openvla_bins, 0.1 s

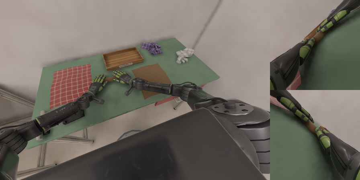R -117 -61 762, -37 20 91, -67 -73 -11, 28, tips 56 104 74, 27 141 99, 4 154 102, -18 145 98, -40 123 85. L -260 -14 731, 8 7 99, -15 99 -6, 29, tips 55 -104 74, 27 -143 97, 5 -153 101, -18 -145 97, -40 -123 85. Base. Head -20 58. Camera 1429, 0 -53 -85

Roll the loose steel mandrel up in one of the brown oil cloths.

128 128 128 128 128 128 75 128 128 128 128 129 127 128 128 128 128 128 128 128 128 128 128 128 128 128 128 128 73 128 128 128 128 128 128 128 128 128 128 128 128 128 128 128 128 128 128 128 128
